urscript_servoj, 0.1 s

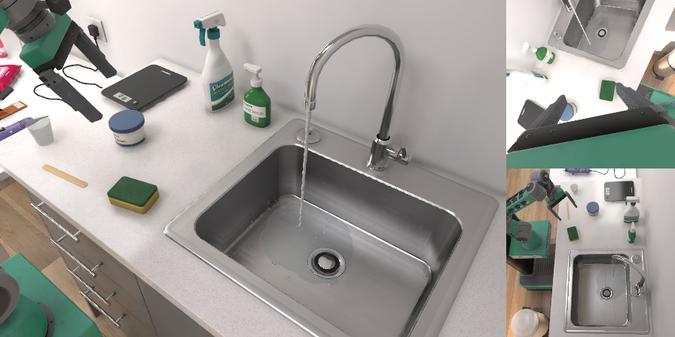R joints -1 -34 50 49 -76 104 -50, 410 22 269, 37 -23 -90, -79 -60 -17, 110. Torso joints 389. Camera 59 -623 677, 58 47 -67, 62 -79 -2
servoj([-0.0250, -0.5964, 0.8694, 0.8542, -1.3311, 1.8192, -0.8809])
rq_move(0)
set_torso([0.389])

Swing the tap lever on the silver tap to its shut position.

sync()
